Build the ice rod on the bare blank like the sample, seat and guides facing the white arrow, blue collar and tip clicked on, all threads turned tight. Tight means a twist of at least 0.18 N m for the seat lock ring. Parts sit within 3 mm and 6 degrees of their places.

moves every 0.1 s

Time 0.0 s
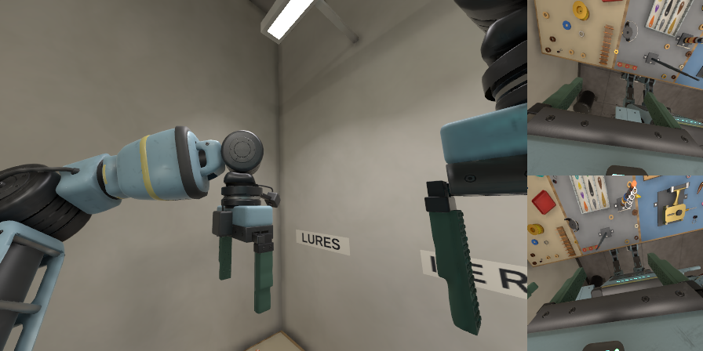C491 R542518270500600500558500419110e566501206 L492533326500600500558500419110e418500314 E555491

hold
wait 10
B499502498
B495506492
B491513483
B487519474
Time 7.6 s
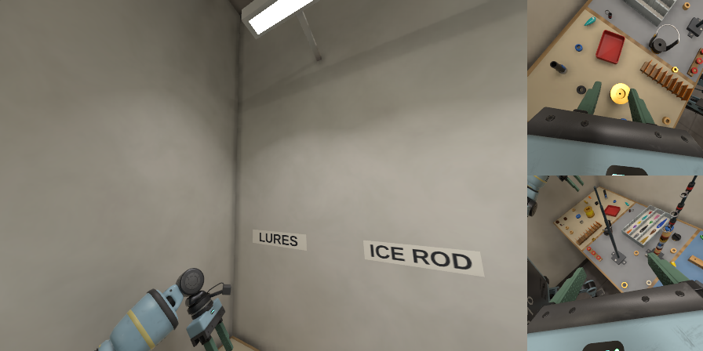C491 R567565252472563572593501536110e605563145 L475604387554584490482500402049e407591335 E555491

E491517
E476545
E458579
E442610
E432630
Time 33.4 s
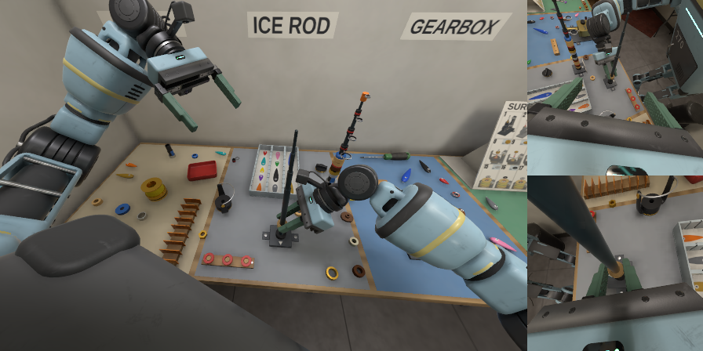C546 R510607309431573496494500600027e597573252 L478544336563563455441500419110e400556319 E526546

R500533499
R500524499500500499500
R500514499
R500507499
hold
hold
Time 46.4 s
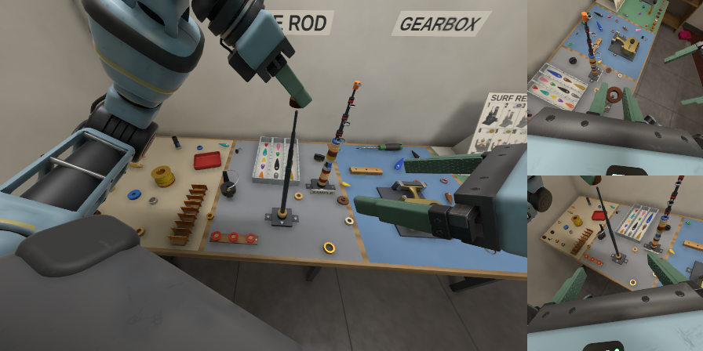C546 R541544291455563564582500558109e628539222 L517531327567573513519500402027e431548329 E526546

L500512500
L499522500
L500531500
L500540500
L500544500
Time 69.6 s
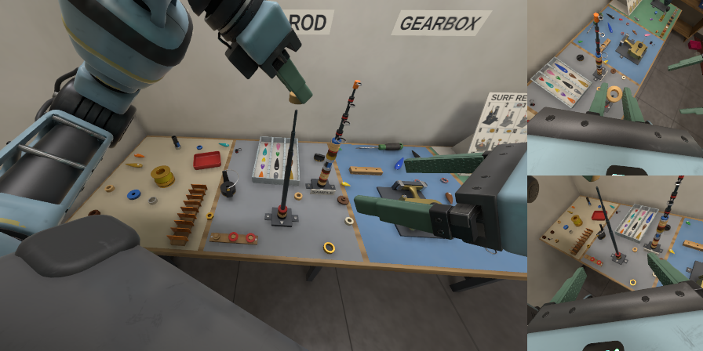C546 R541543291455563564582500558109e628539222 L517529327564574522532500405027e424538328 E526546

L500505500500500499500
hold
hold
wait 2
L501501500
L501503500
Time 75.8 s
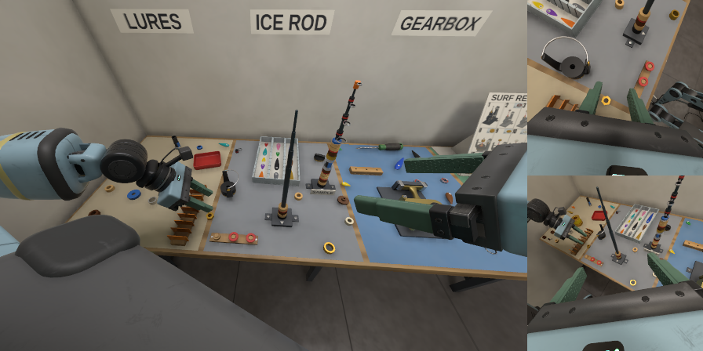C546 R541543291455563564582500558109e628539221 L460603325558581512520500402046e364539285 E526546

L447501496500501502500e485460461
L446501495500500502500e489467461
L447501493500499501500e492472460
L448503492499498501500
L448503492499498501500
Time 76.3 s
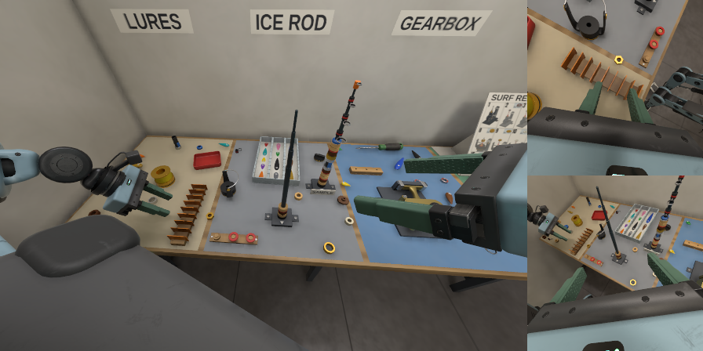C546 R541543291455563564582500558109e628539222 L431604322555582512522500402046e358522264 E526546

L447503492500498501500
L447505491500498501500
L448506490500497501500
L448506490500497501500
L449508490500497501500
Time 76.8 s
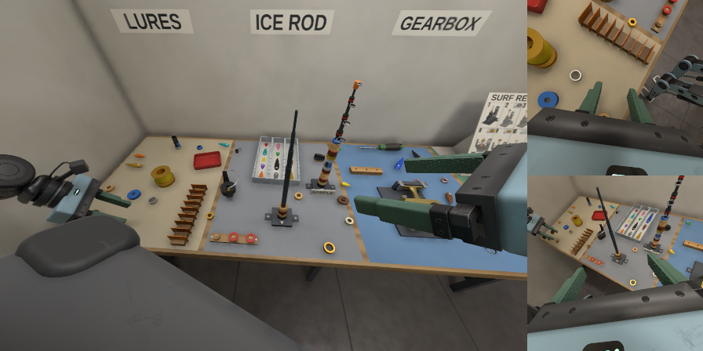C546 R541543291455563564582500558109e628539222 L402606317553583515527500404046e357519246 E526546

L452509491500496501500
L460510493499497501500
L470510495499497501500
L484509497
L493507499
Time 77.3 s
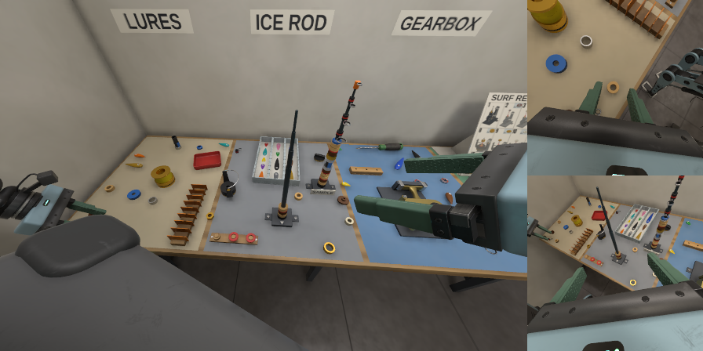C546 R541543291455563564582500558109e628539222 L386611313552584517532500405046e356522240 E526546

L498504500
hold
hold
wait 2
L501502500501500498500
L503506501502500496500
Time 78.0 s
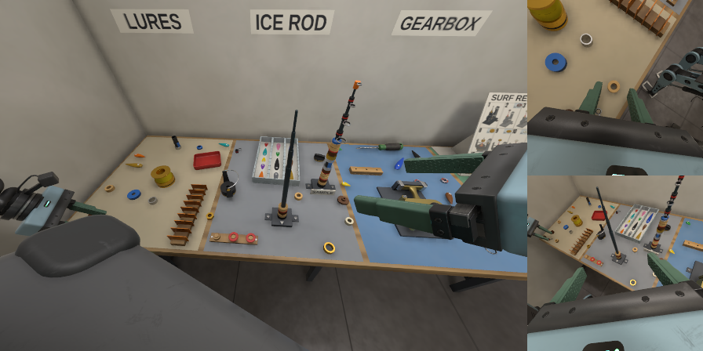C546 R541543291455563564582500558109e628539222 L386612313552583518532500405046e356523240 E526546

L505511502503500493500
L507515503503500490500
L508518503503500491500
L507519502502500494500
L504515501501500497500
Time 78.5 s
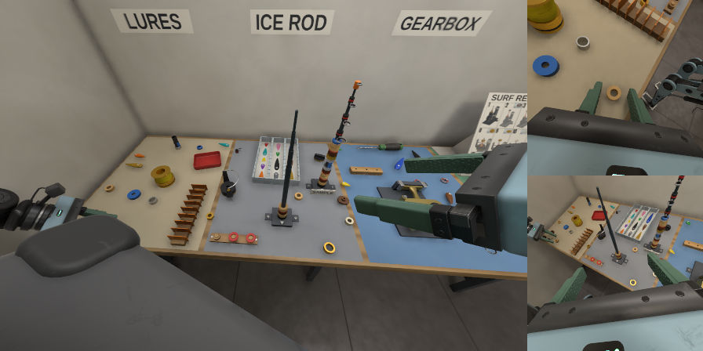C546 R541543291455563564582500558109e628539221 L389620314563574521532500405046e354533242 E526546

L502509501
hold
hold
L500500500500500499478
hold
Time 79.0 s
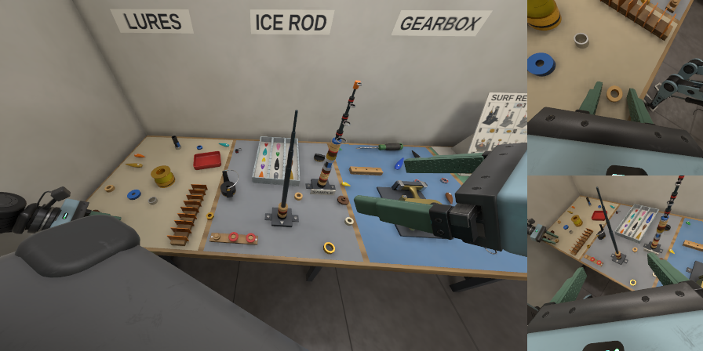C546 R541543291455563564582500558109e628539222 L390623315564573522532500405039e354535243 E526546

hold
hold
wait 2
L500499500
L500493500
L501484499
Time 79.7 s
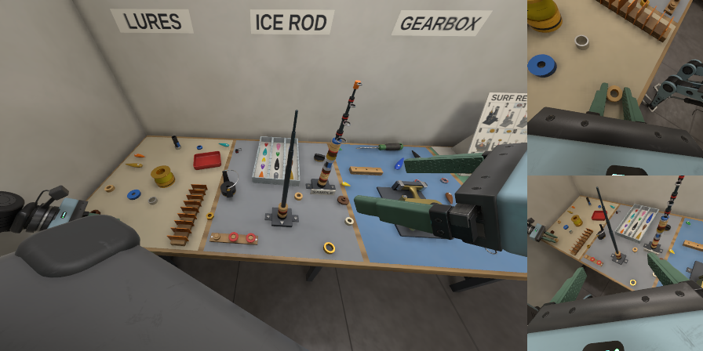C546 R541543291455563564582500558109e628539221 L390621315565573522532500405027e354534242 E526546

L507472499500501501500
L516463498500503500500
L525459499500505500500
L532460500500506500500
L537463502500506500500
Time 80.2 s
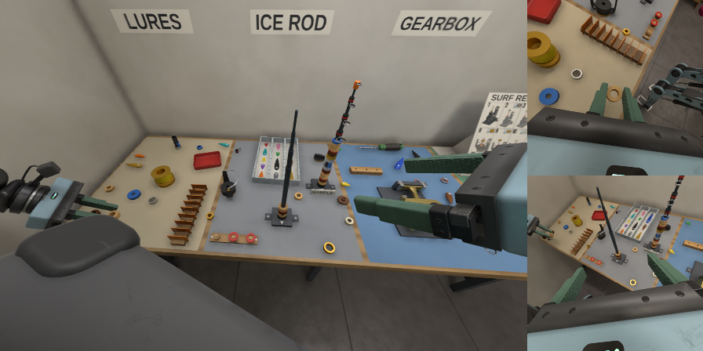C546 R541543291455563564582500558109e628539222 L402601315565574517525500403027e356525238 E526546

L539465504500506499500
L540466505500506499500
L541467506500506500500
L542468507500506500500
L542469508500506500500
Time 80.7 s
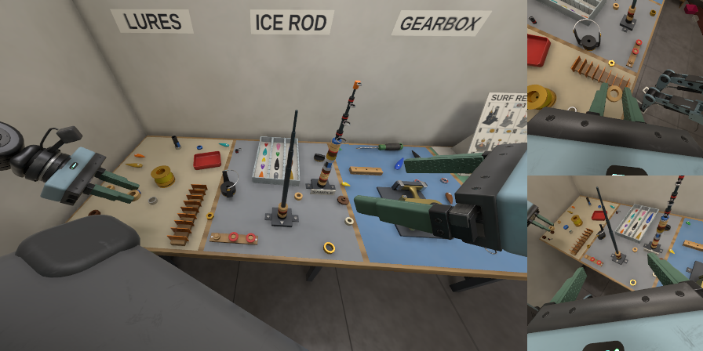C546 R541543291455563564582500558109e628539222 L424583318567574510514500401027e356521244 E526546

L542469509500505499500
L542470510500504499500
L542470510500504500500
L542471510500503500500
L543471510500502499500
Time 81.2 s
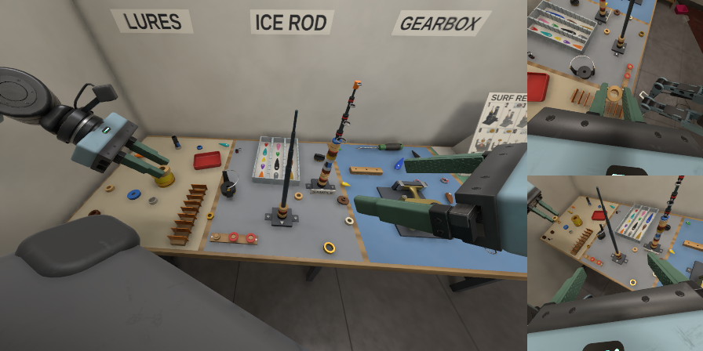C546 R541543291455563564582500558109e628539222 L447567324567574505507500400027e358523262 E526546

L543471510500502499500
L544471509
L543472509
L542473508
L541474507e543542563
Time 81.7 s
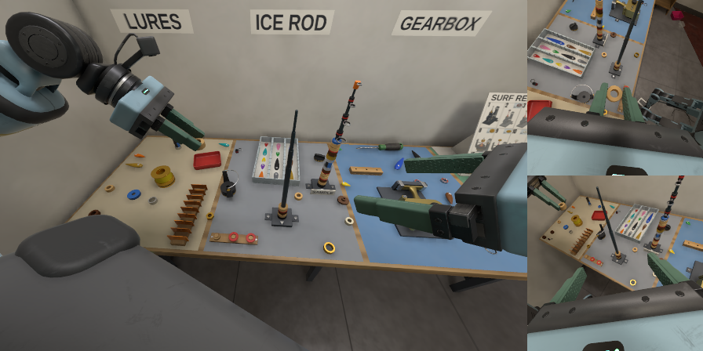C546 R541543291455563564582500558109e628539222 L470552328568573504506500400027e367541291 E526546

L543474505501499500500e548527557
L545472504501498500500
L546473502500497500500
L546473501500497500500
L547474499500497500500
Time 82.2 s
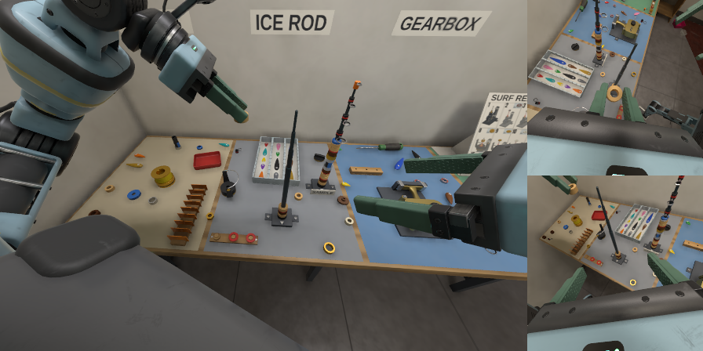C546 R541543291455563564582500558109e628539222 L494538330568573507510500400027e396548318 E526546

L546475497500496500500
L545476495500495500500
L542479493500494500500
L533488493501495499500
L522498495501497499500
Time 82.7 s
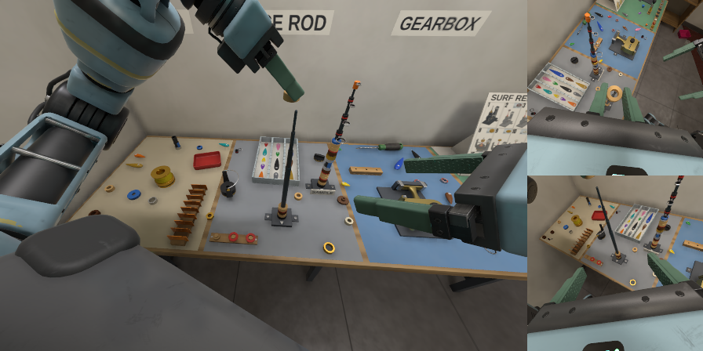C546 R541543291455563564582500558109e628539222 L515528327567573513519500402027e420539327 E526546

L511503497
L503504499
L500504500
hold
hold
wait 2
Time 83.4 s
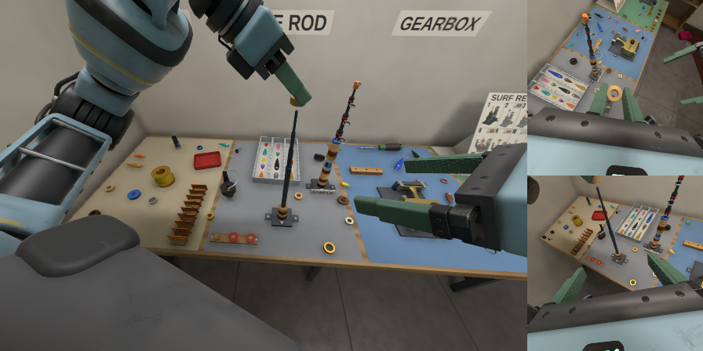C546 R541543291455563564582500558109e628539222 L517530327567573513519500402027e423539328 E526546

L500502499
L500504499
L500508500
L499512500
L499521500e490510498
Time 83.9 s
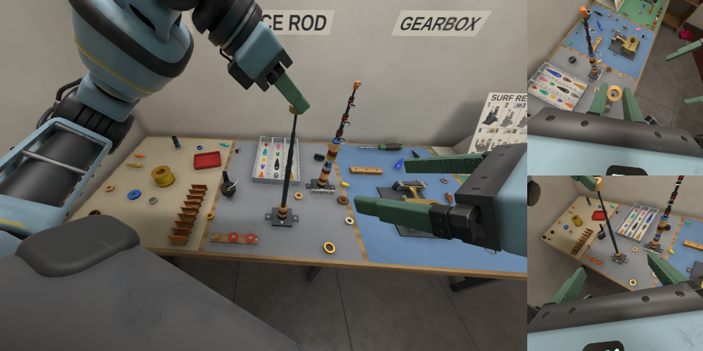C546 R541543291455563564582500558109e628539222 L517534326567573513519500402027e421541327 E526546

L500531501
L500539501
L500544500
L500544499
L499540500
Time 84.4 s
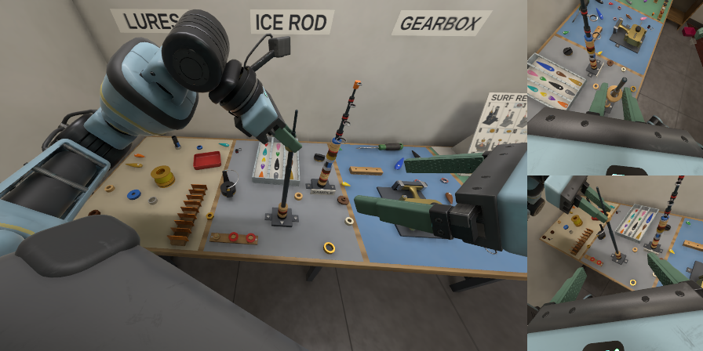C546 R541543291455563564582500558109e628539221 L517553326567573513519500402027e415553325 E526546

L500533500
L500524500
L500514500
L500507500
L500503500
